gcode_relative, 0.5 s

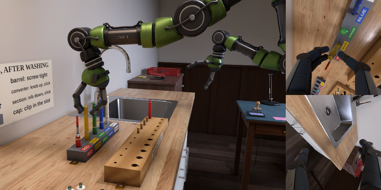R 393 -338 201, 67 -27 -70, 64 -26 72, 126, tips 0 -75 146, 12 74 147, -12 74 147. L 713 305 145, 25 8 -96, -91 -32 -26, 22, tips 0 20 145, 12 -19 147, -12 -20 146. Base. Camera 306 1034 365, 27 -94 -20, -96 -28 2

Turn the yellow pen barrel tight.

T2 G91 G1 X4.7 Y-0.6 Z-0.3 A-3.1 B4.8 C63.3 S22.7
